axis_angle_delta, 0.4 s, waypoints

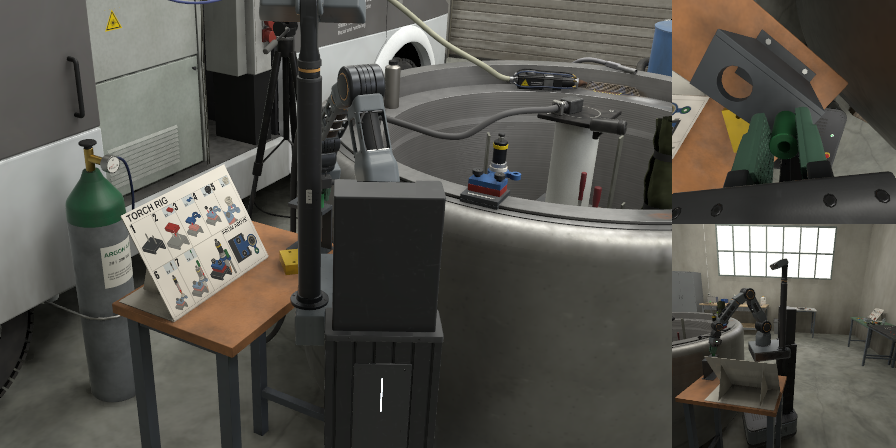R 481 157 1007, 23 8 -97, 31 -95 0, 23. Base. Camera -1694 105 1949, 90 0 -43, 1 -100 1

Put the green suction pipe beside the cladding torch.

position: -0.5 -0.8 13.6; gripper: 0.0
base: 0.0 0.0 0.0
